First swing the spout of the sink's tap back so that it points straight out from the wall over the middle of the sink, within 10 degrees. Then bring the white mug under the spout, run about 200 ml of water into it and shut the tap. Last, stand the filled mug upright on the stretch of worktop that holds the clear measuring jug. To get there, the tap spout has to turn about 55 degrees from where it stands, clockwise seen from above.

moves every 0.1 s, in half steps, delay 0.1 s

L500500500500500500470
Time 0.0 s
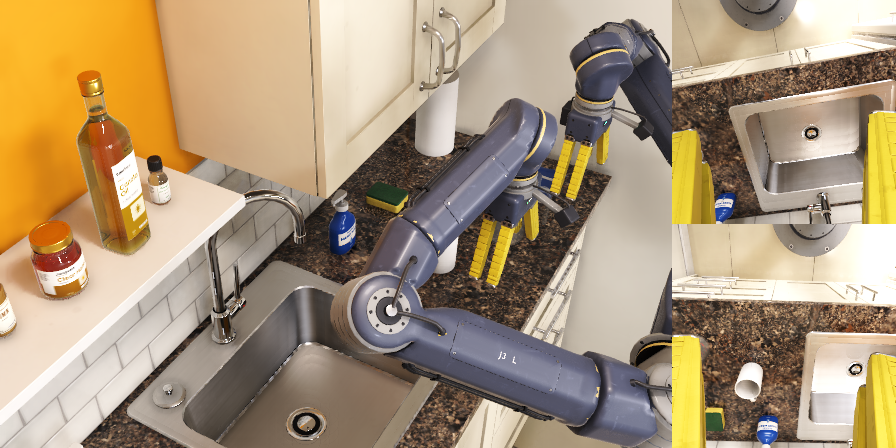C539 R600730566500600500444500417110e634703638 L558727507500600500444500417110e505698446

R503510510496502504500 L506500498497500490500
R506526524489506507500 L512502495492498473500
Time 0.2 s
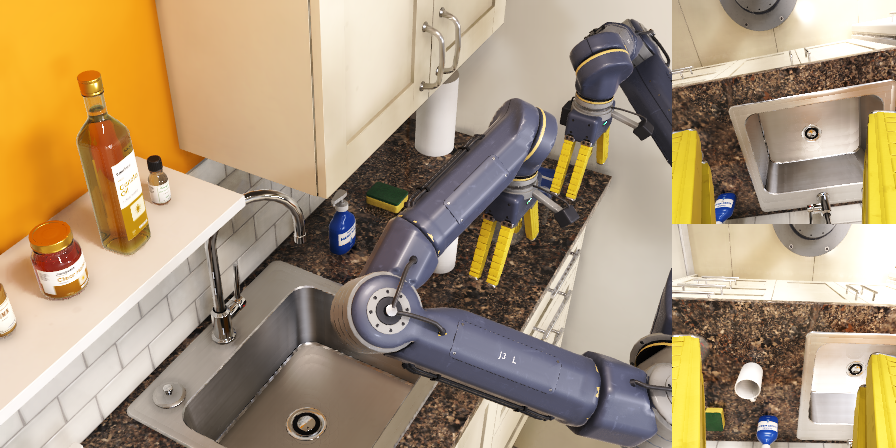C539 R600730566500600499444499417110e634703638 L558727507501600500444500417110e505698446

R509540539483512511500 L518502495487496459500
R511548547477516514500 L522500494485496451500
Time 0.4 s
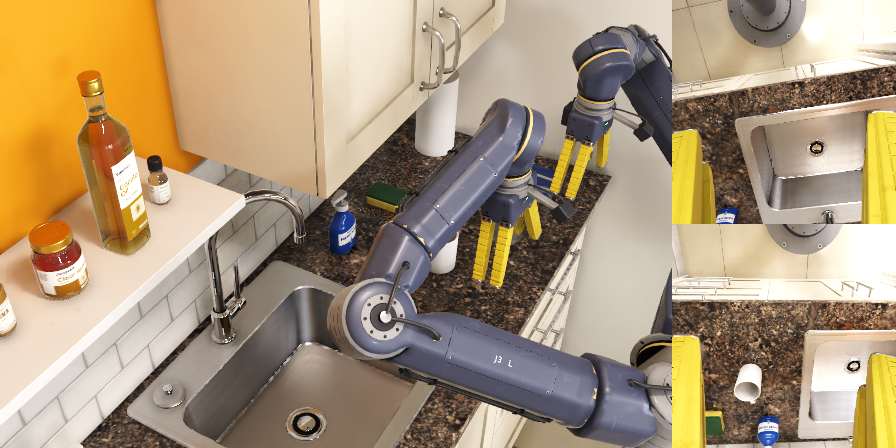C539 R601734569496600495442494419110e638707641 L560727507512599496445504417106e503702447

R511552551473520518500 L526496494484494445500
R510556553471524520500 L526494498482492441500
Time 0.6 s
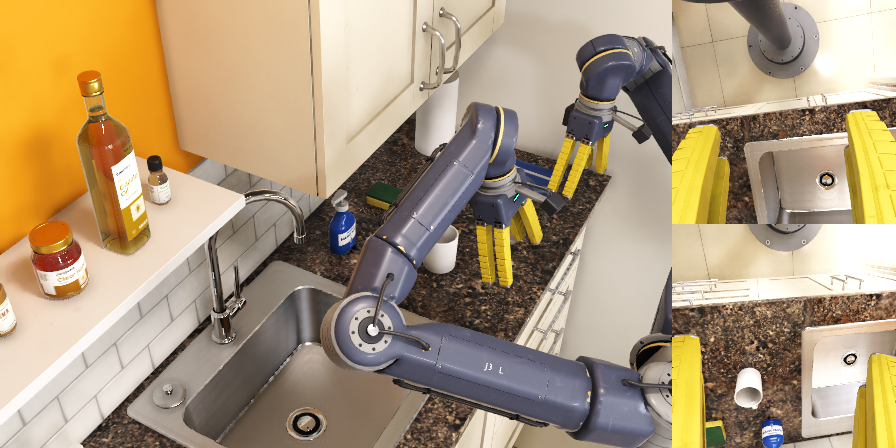C539 R602739574490599486437483424110e646717647 L562727506531595492448510415083e500709448

R509556551469528520500 L524492504482488437500
R507550547467530520500 L523490512482484435500
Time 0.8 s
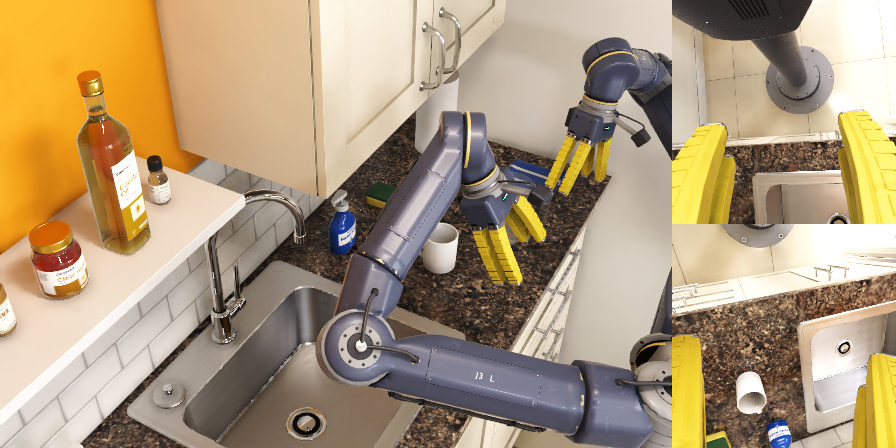C539 R603745580481595476432470433110e657729651 L565726506551585488453515413081e498719450

R501544542467530520500 L518488523484478435500
R497540538467530520500 L514486533484472437500
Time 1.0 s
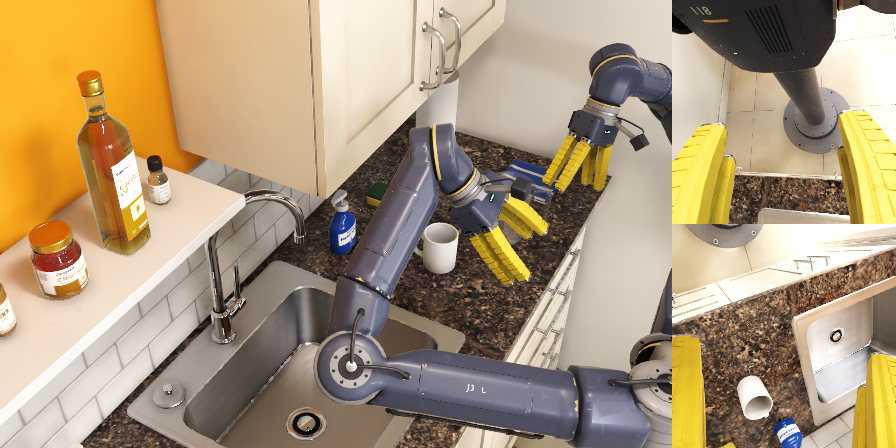C539 R603751586469588465427454449110e678744653 L568725508575566488467521408081e495737452

R494536536467530520500 L509486543484466439500
R494532534467530520500 L504486552486460443500e500590472
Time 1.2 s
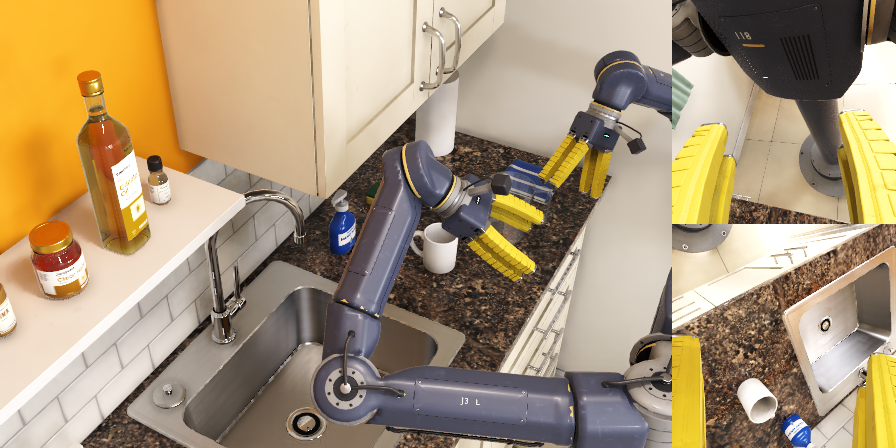C539 R603754589461583460426446460110e685748653 L568724511585552492478521405081e495742451

R490528533467530518500 L496488562486454447500e505578462
R486526531467530518500 L489490569485450449500e507572460
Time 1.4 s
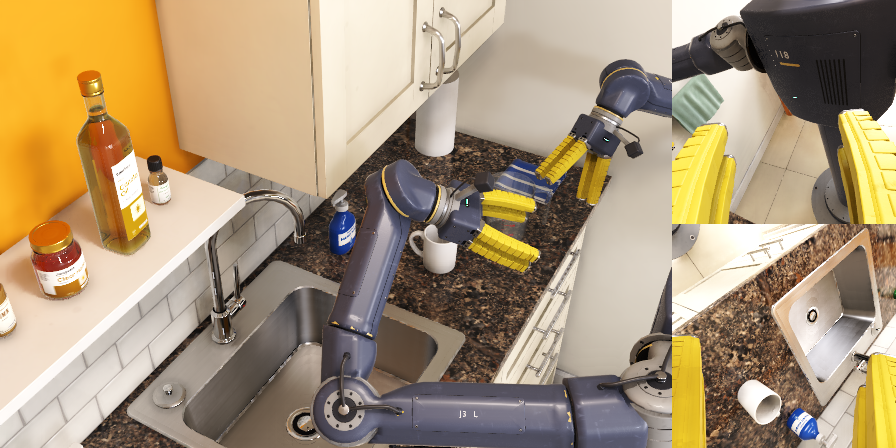C539 R602758592451575455426437475110e698752650 L569722517594534504497519402081e495752449

R482524531465530518500 L483494577485448451500
R480520529465530518500 L476498581485446455500
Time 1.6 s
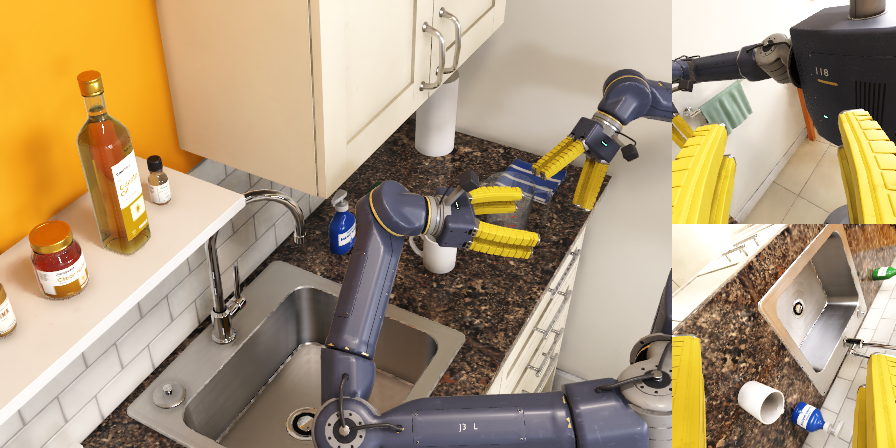C539 R600761595442566452429431491110e709753647 L567721525597517520518512402081e495759445

R478518527465532516500 L468504584487442457500
R476518526465532516500 L460508587489440459500
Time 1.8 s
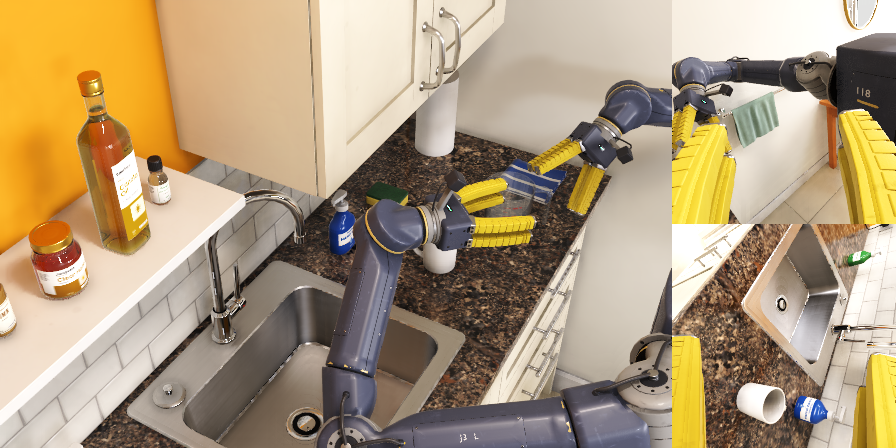C539 R598763598433556451433427509110e718751643 L564721533593504538538502407081e496765441

R476518528465532516500 L450514589491440461500
R476518528465532516500 L442520590490438463500
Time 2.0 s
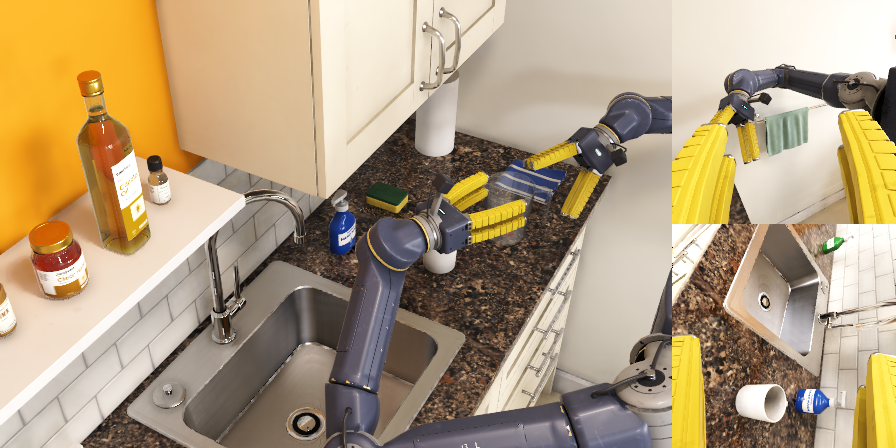C539 R595765601425546453439425526110e724747640 L560722543582493556556492417081e497770437

R474516526467530514500 L436526586494440466500
R474516524469528514500 L433530578498444470500
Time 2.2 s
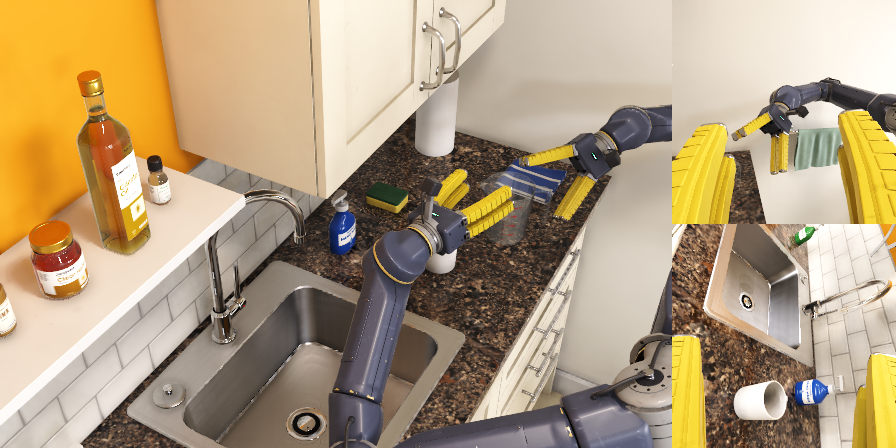C539 R593766604417536456446427542110e727745639 L553724552567485573570481432081e498772434

R474516524469528512500 L431534573498446474500
R474518524469530512500 L427538567498448476500
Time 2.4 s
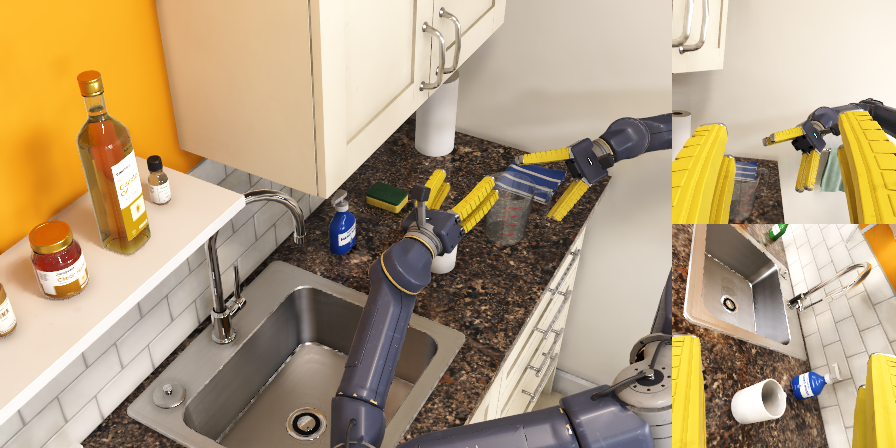C539 R590768607412527461454430555110e728745638 L546728560550479584580472446081e498772432

R472518524469528510500 L424542561497448480500e484412503
R472520522471526508500 L424544551495452484500e487422515
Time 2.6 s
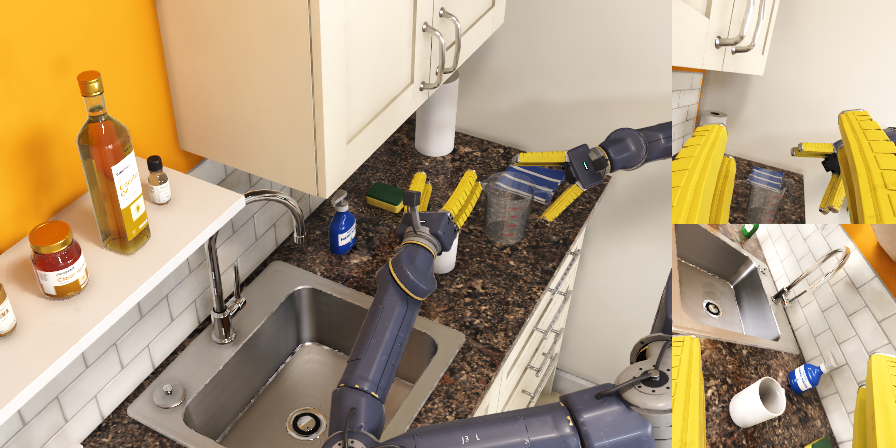C539 R587770609407520468463436567110e727746639 L538732567532476592585464461081e497765432

R473518518474522506500 L431546543493456489500e490434523
R473516514476520506500 L437544538493456491500e494446534
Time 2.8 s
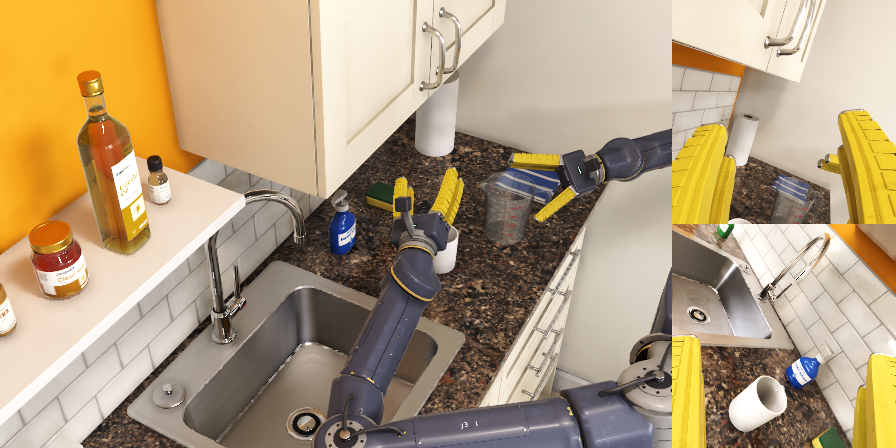C539 R583772612404513476473444578110e724751640 L529738573512477597588458479081e495756434

R467522520470524504500 L429552539486448493500e495450548
R462530521464528502500 L417564540480440497500
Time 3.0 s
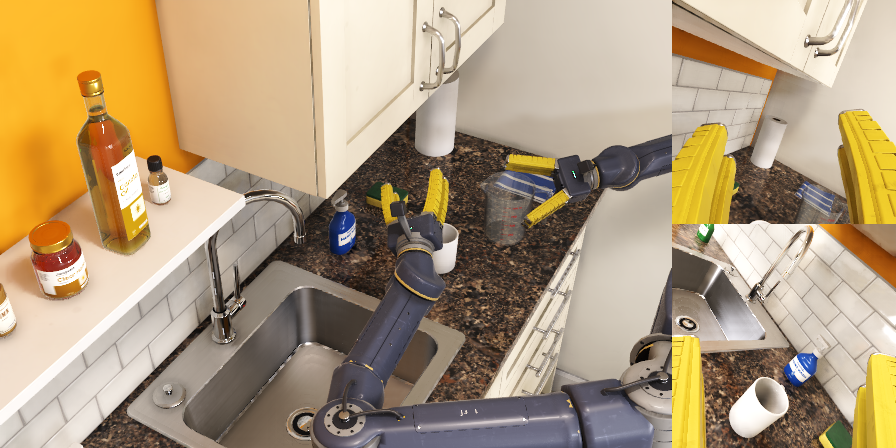C539 R581774613402510481478450584110e723753641 L523741576499479598589455491081e495754436

R456538523462530499500 L411570534474434500500
R454542521462532495500 L414572528468432502500
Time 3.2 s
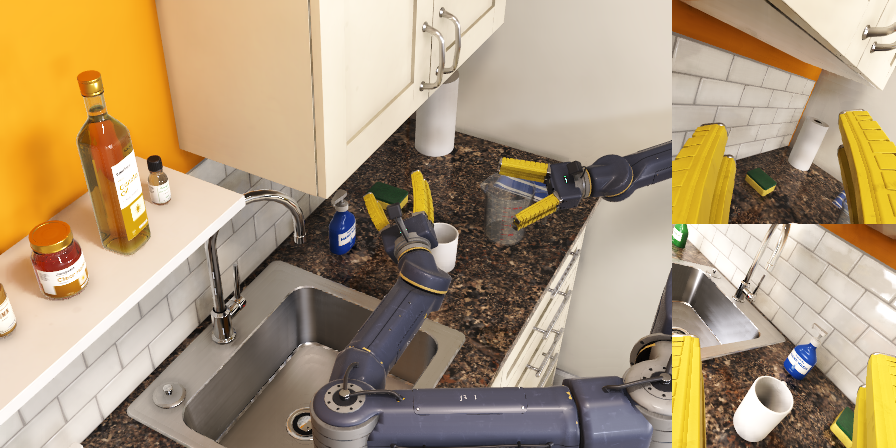C539 R577777616401508490487462592110e719757642 L514748580477486596588454514081e494750442

R455546519464532492500 L421570519464434506500
R455550517467534488500e431544517 L429568511461438507500e512492593
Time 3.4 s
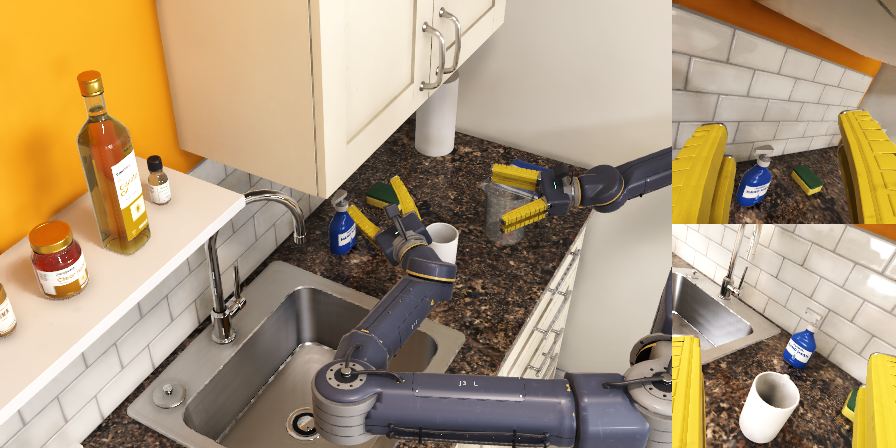C539 R572782618400509500498476597110e713763644 L505756583455497589582458539081e495748450

R455554517469534484500 L434564503461440507500e516502593
R457556515473534480500 L440558498461442507500e520512592
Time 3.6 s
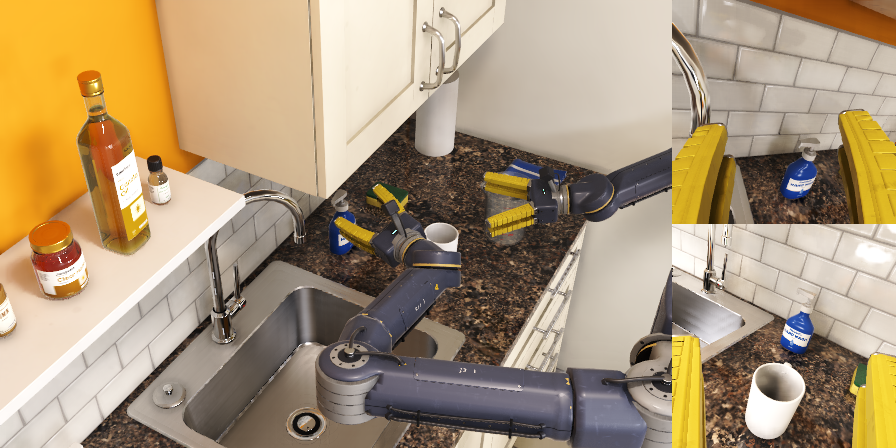C539 R565789620402516513511490599110e702770646 L496765584433509574569469566081e496748464

R461554511478532476500 L448552494462446505500
R465552508482530477500 L457546491464454506500
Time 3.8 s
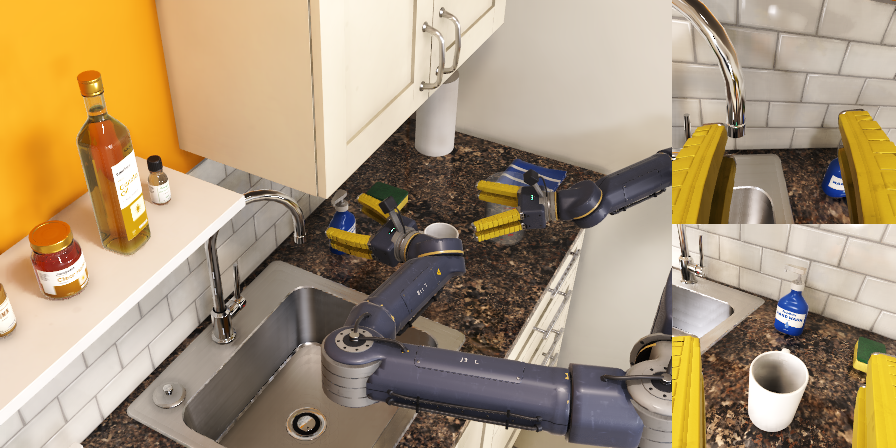C539 R562794621405523520520496598110e698773647 L491770583423515562558478578081e497749468

R472544506488526477500 L467538490466460504500
R478540504491524479500 L473532490470466504500
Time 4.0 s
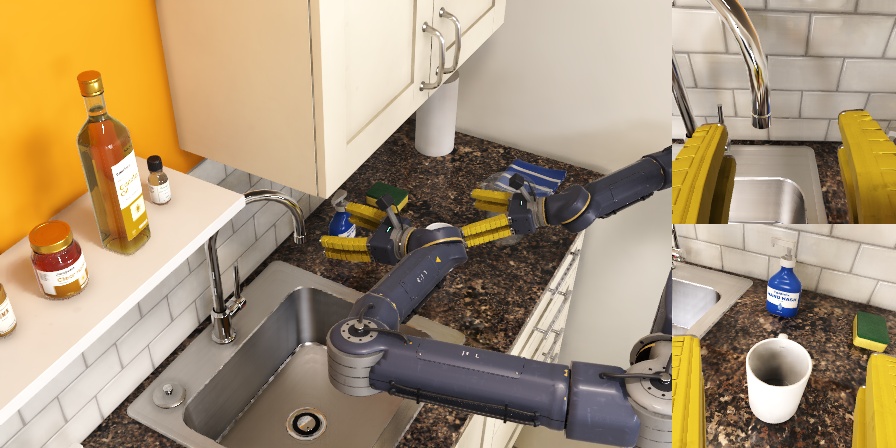C539 R559799622410533528529500596110e690776647 L487774582414521547546489588081e499751476

R488524503495516486500 L484518495480478503500
L494506498
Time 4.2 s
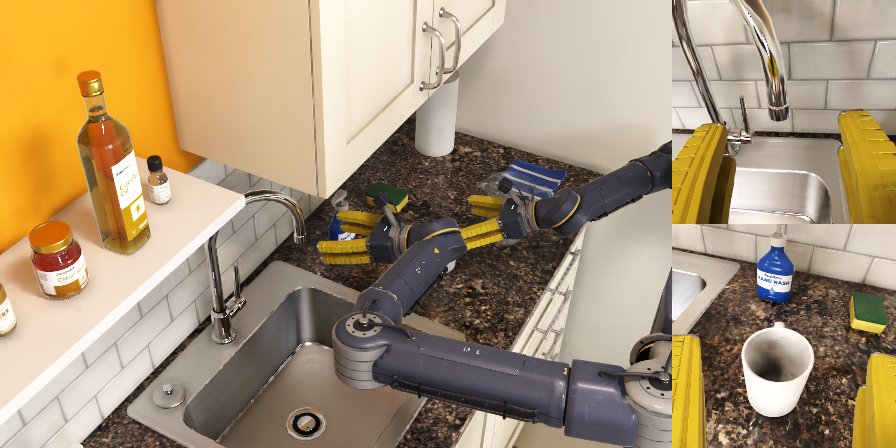C539 R556803623415540534537500593110e680780647 L484778581409524534535499594081e502755483

hold
hold
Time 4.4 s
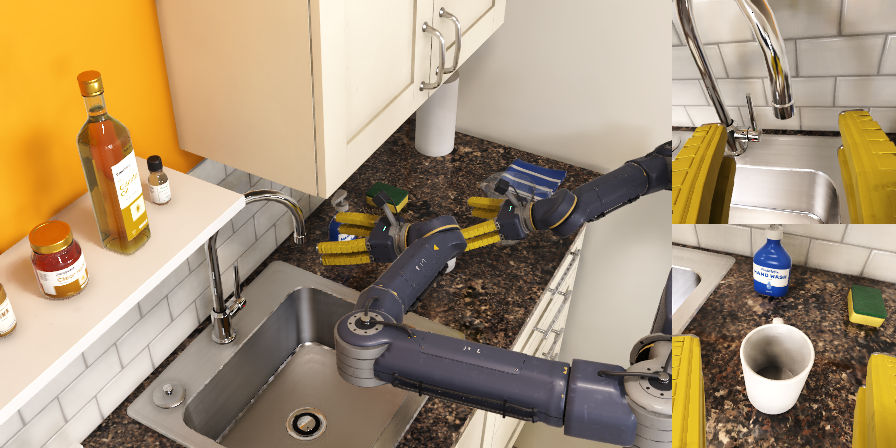C539 R557803623415541535538500593110e680780647 L484778581409524533534500594081e502755483

L477498508500500500465
R500500500 L455498517
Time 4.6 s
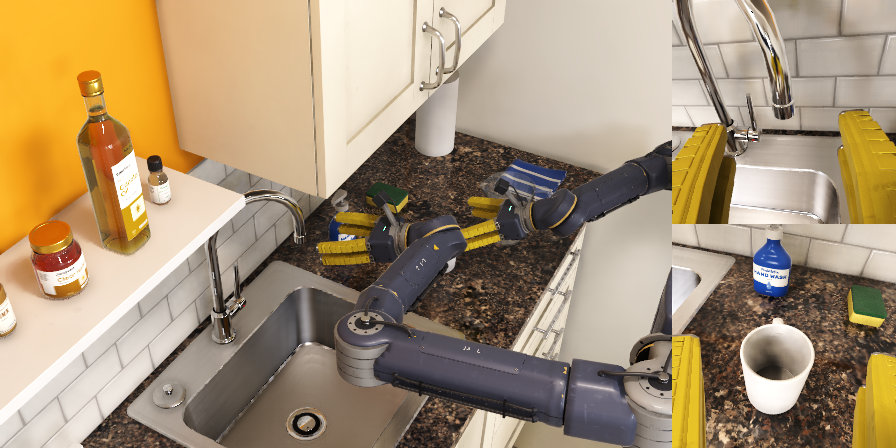C539 R557803623416541535538500593110e680780647 L484778581409525533534500594081e502755484

L436498524
L430498525e500474504
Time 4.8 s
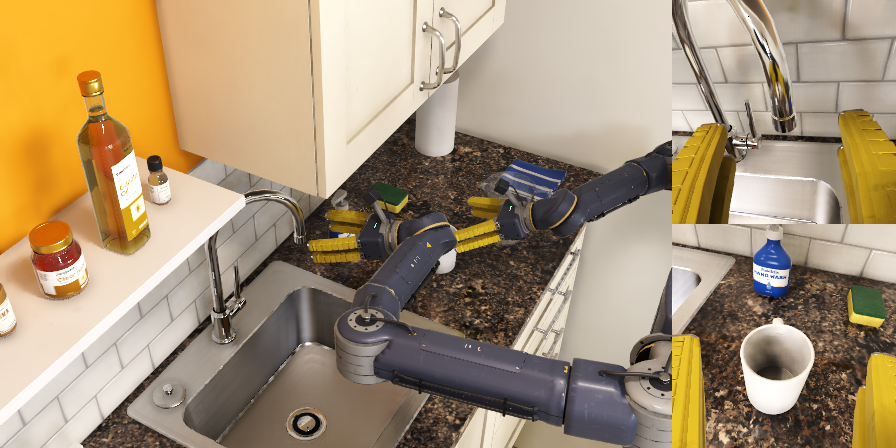C539 R556803623416541535538500593110e680780647 L478778583409524532534500594079e502753484

L438498522500500500460e500476504
L453498517500502500460
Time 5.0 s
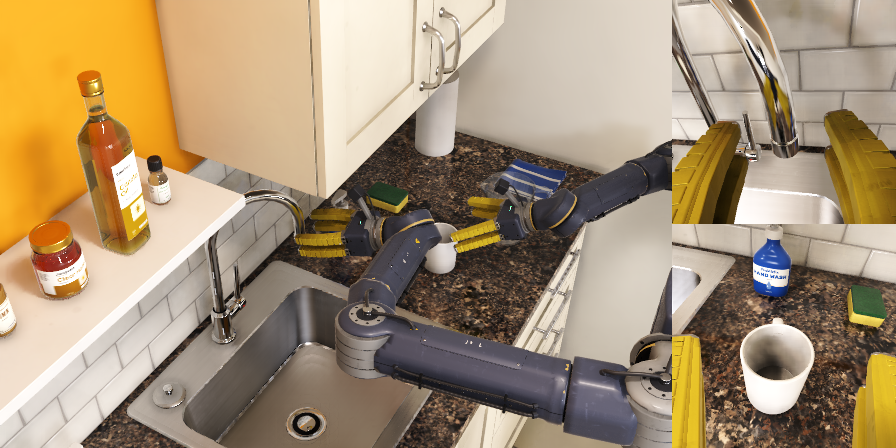C539 R557803623416541535538500593110e680780647 L469778586408524532533500594049e502750485

L475498510
L492498499
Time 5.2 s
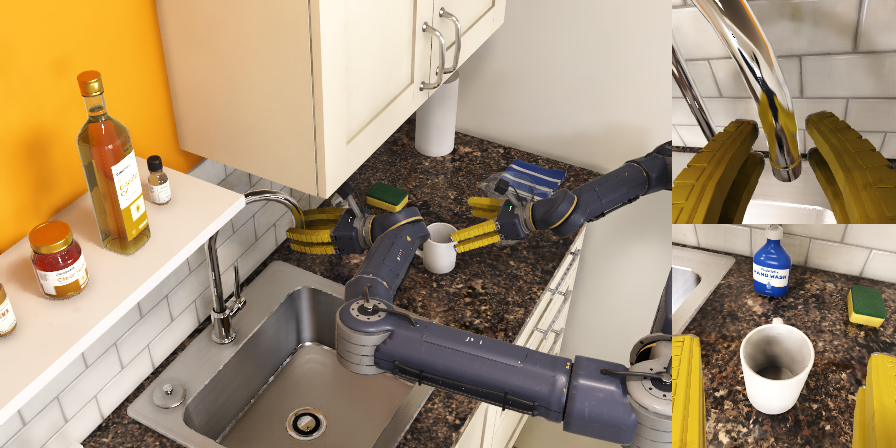C539 R556803623416541535538500593110e680780647 L465778588409524533534500594024e502749485

L508500476
L515500453
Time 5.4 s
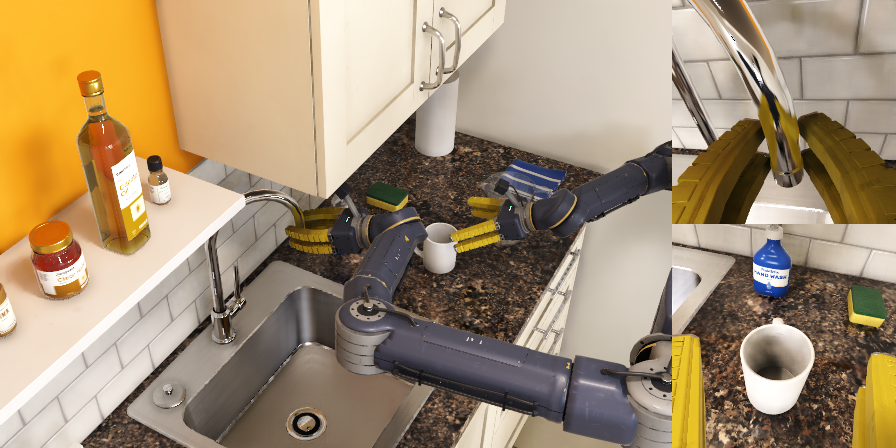C539 R557803623415541535538500593110e680780647 L466778587409524533534500594024e502749485

L517500433
L513500425
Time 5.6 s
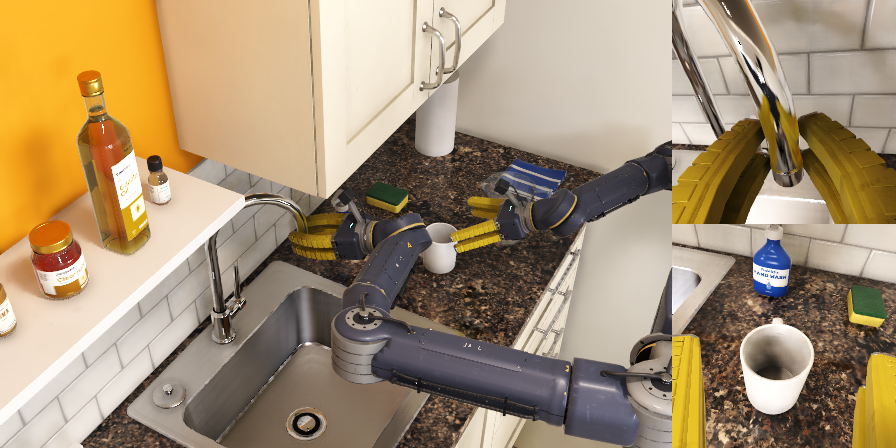C539 R557803623415541535538500593110e680780647 L468778579409524533534500594023e500750477

L508500418
L502500416500498500500e483498429
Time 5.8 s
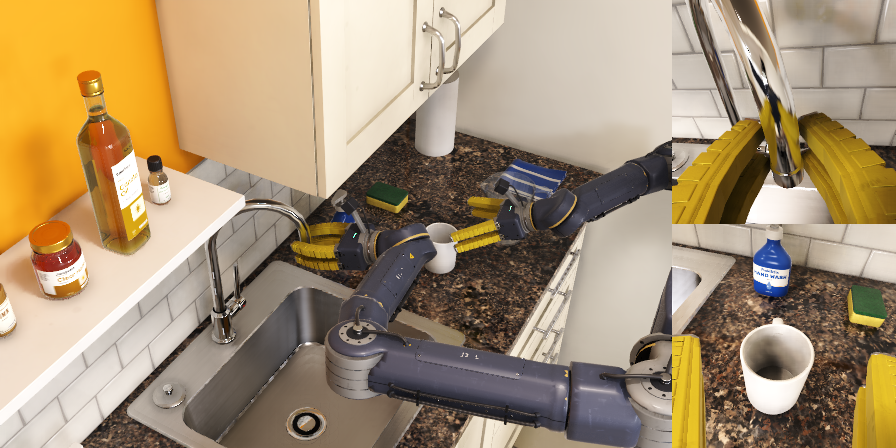C539 R557803623415541534538500593110e680780647 L469778573409524533535500594023e499751474

L494500417
L488500419
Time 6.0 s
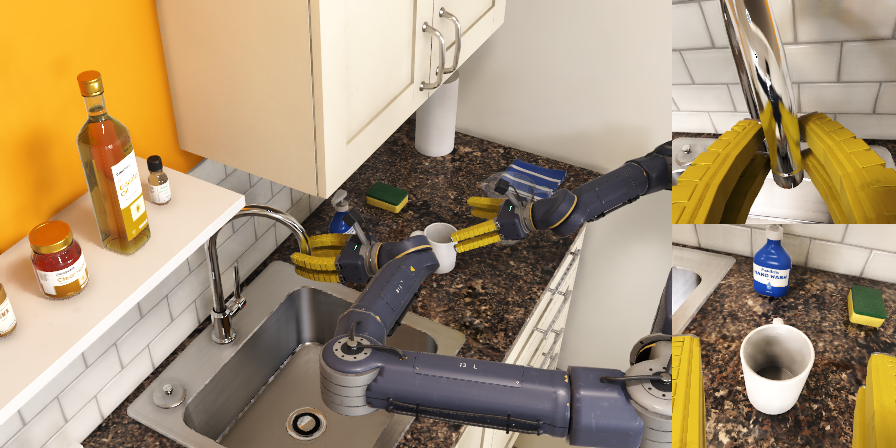C539 R557803623415541534538500593110e680780647 L470778564409524533534500594023e497751466

L479500420
L475500426
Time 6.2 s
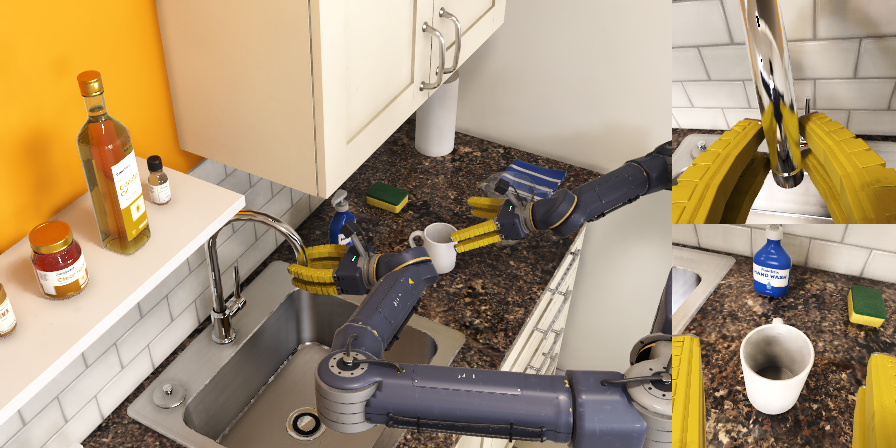C539 R557803623415541534538500593110e680780647 L468778556409524533534500594023e495750457

L476500440
L479500456e499490454
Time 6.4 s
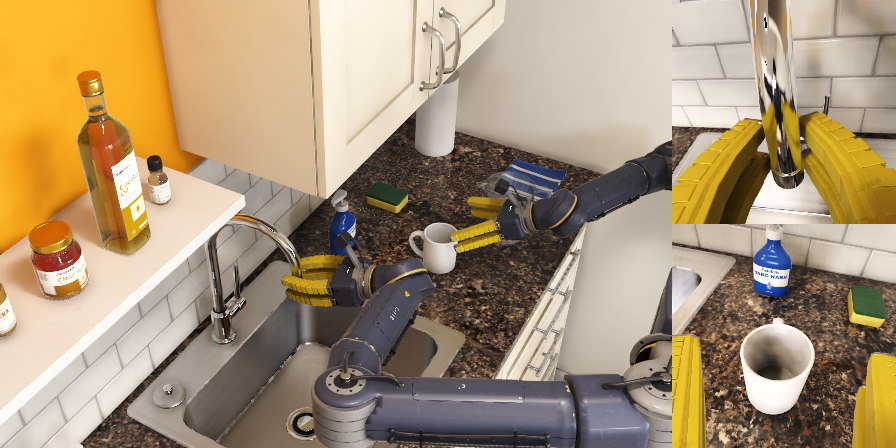C539 R557803623415541534538500593110e680780647 L466778548409524533534500594023e495750449

L488500477e500490476
L497500492
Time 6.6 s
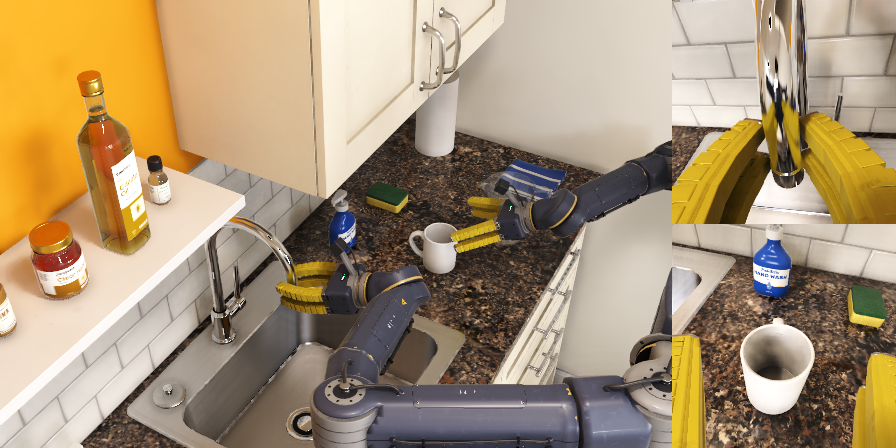C539 R557803623415541535538500593110e680780647 L464778544409524533534500594023e494749444

hold
hold
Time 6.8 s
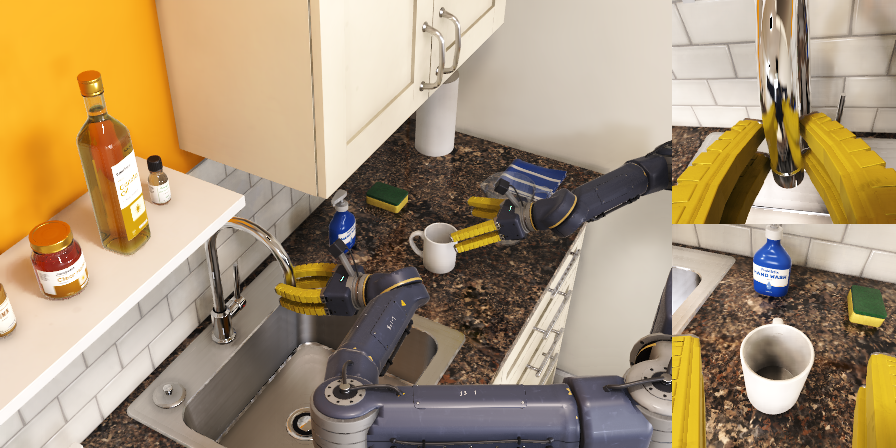C539 R557803623415541535538500593110e680780647 L464777544409524533534500594024e494749443

R490518503 L500500500500500500521
R479540507 L504500498
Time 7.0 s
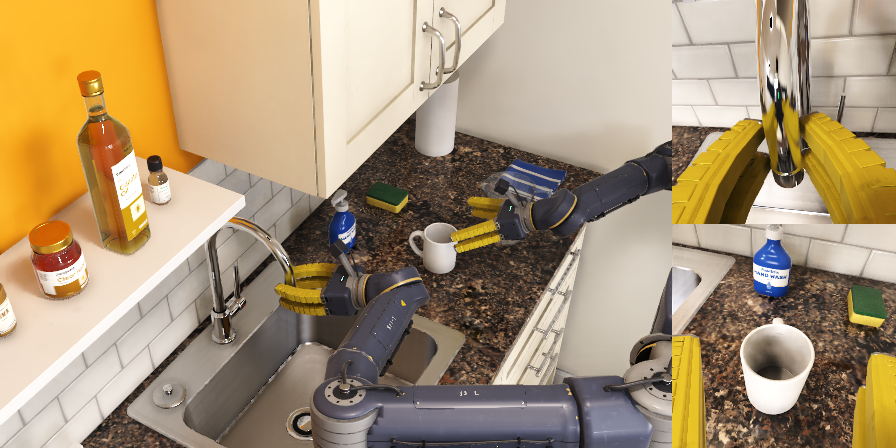C539 R556803623415541535538500593110e680780647 L464778544409524533534500594024e494749443

R471556508 L521500493
R469558510 L543500487
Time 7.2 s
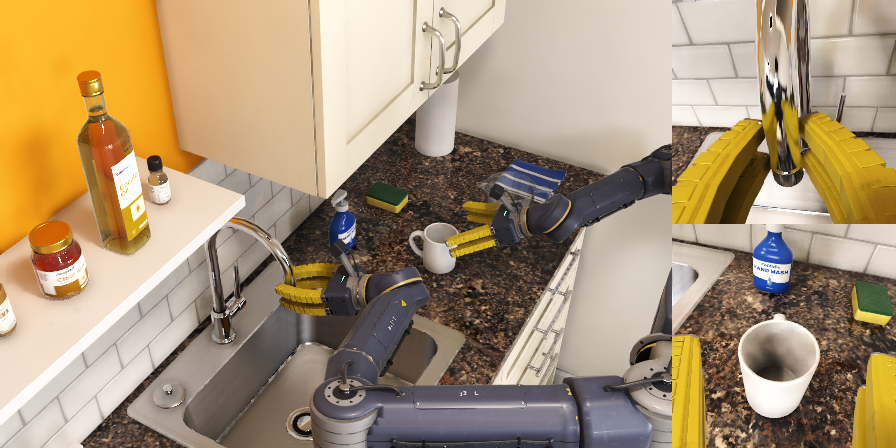C539 R553810624416541534538500593110e678784646 L465778543409524533534500594032e494749442

R463556513 L563500486500498500500
R459552515500500500460 L574502497498496498500
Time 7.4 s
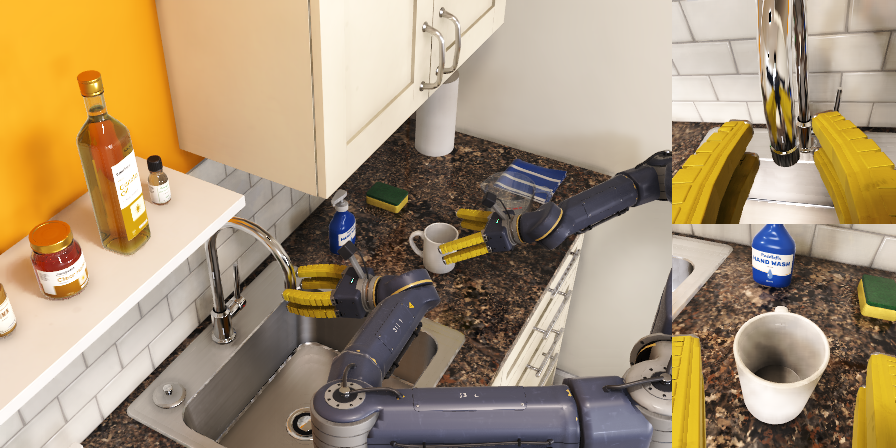C539 R550815625415541534538500593110e676786645 L470777542409524533534500594046e494750442

R463540513500500500460 L570504529498492494500e505524571
R471526512500500500460 L558506560497490490490
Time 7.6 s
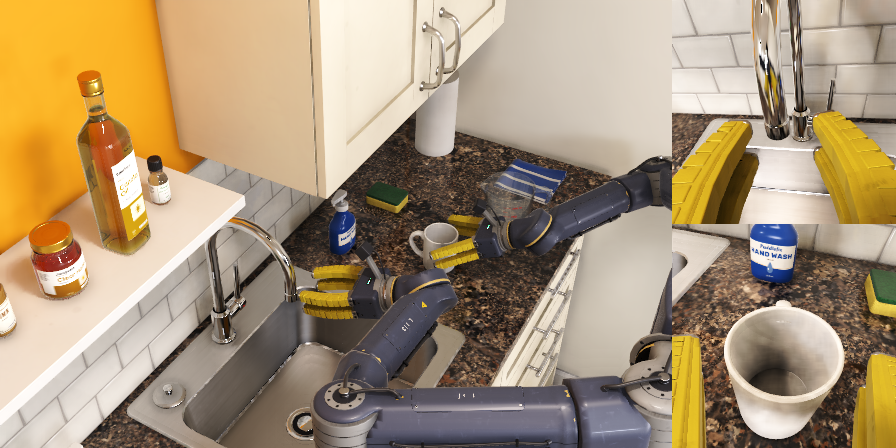C539 R544821627415541535538500593110e672790644 L479778543409527531532500595045e495754449

R483514509 L537508581495488488500
R494504504500500500461 L514510585495488486500
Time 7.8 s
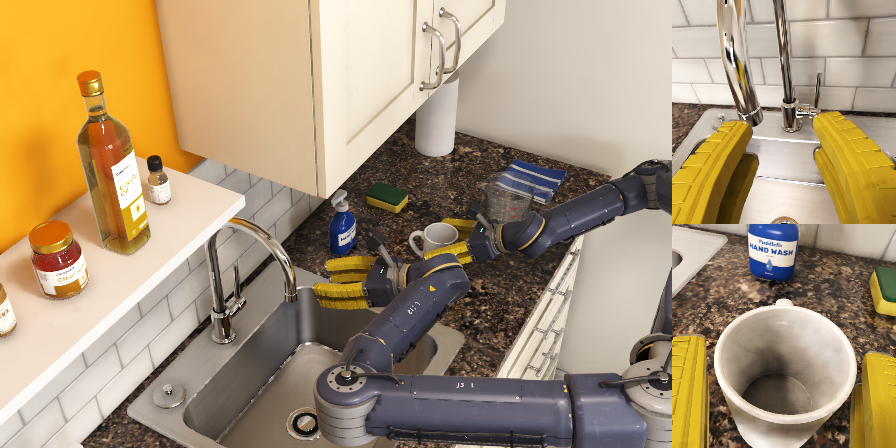C539 R543822628416541535538500593100e671791644 L483779550409530528529500596045e495755455

L481512577497492486500
L451516567497496484500
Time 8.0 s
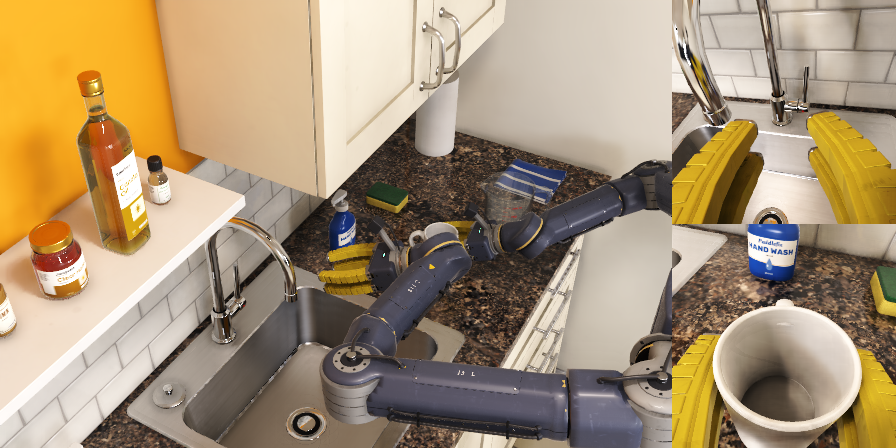C539 R542823628416541535538500593076e670791643 L483780559409535523524500597037e497756466

L430516553497500486500
L423512547497502486500
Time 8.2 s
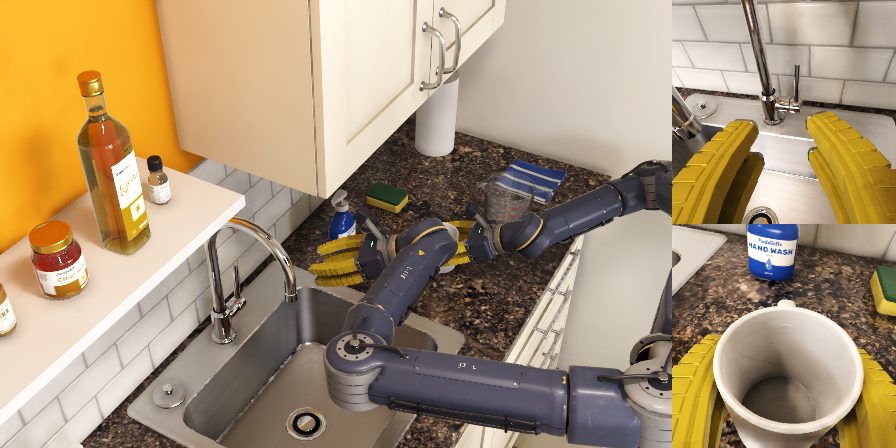C539 R542823628416541535538500593074e670791643 L477782565411541520522500597036e498755472

L419512539497502488500
R498496498 L415510534499502490500
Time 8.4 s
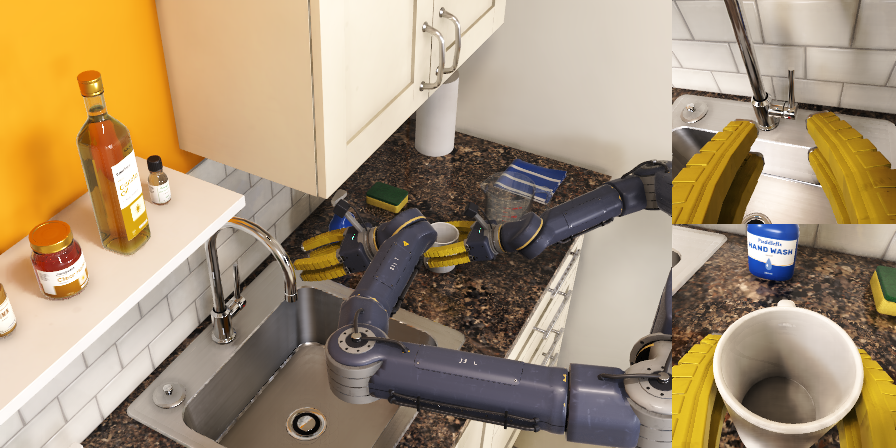C539 R542823628416541535538500593073e670791643 L467783571414547519522501597036e499753475

R497482492 L416510530499504492500
R493468485 L420508525501504492500
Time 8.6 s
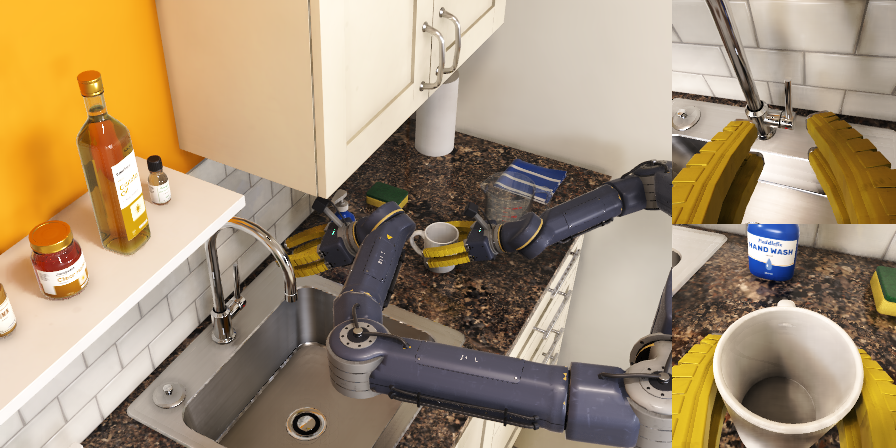C539 R542822627416541535538500593073e670791643 L460784573415549519522501597036e499753476

R491462485 L435504518500502494500
R491466487 L451502515500502496500
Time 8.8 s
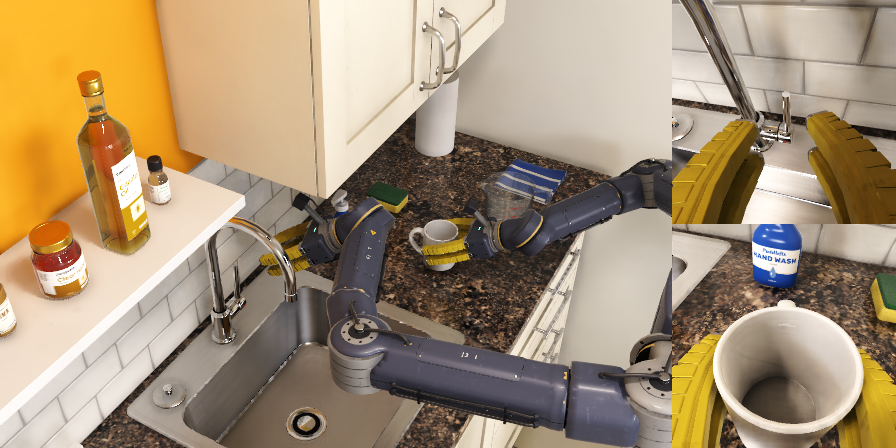C539 R541818625416541535538500593073e668790644 L450786576417552519523500597036e500752478

R497478492 L471500508500502498500
hold
